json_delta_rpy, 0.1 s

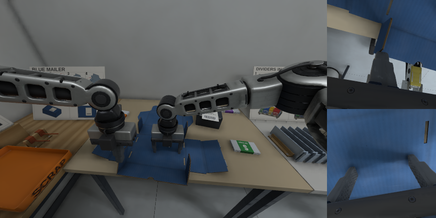R 409 2 15, 1 0 -100, 0 -100 0, 90. L 322 149 87, -12 1 -99, -1 -100 0, 0. Base. Camera 126 3 403, 83 4 -55, 5 -100 0

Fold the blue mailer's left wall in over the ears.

{"left": {"position": {"x": 11.6, "y": 0.1, "z": -3.5}, "rotation": {"roll": 0.4, "pitch": 1.3, "yaw": -0.1}}}
